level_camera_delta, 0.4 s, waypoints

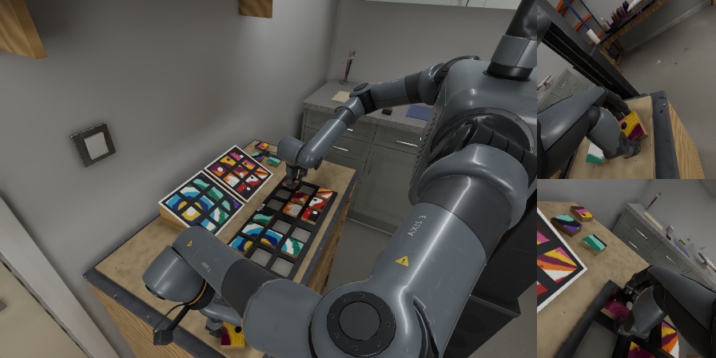R 114 603 804, 0 100 0, 47 0 88, 45, tips 16 16 123, 26 78 124, 6 78 125, -14 43 56. L -55 611 266, 0 100 1, -100 0 -3, 48, tips 17 -13 124, 26 -78 125, 6 -78 124, -13 -41 66. Base. Camera 645, 2 60 80, 100 -3 0

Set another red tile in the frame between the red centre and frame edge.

R500500500500500500485t501512499i499494499m500493499r500500500 L499500500500500500482t501484498i500507499m500508498r500500495 B500500500
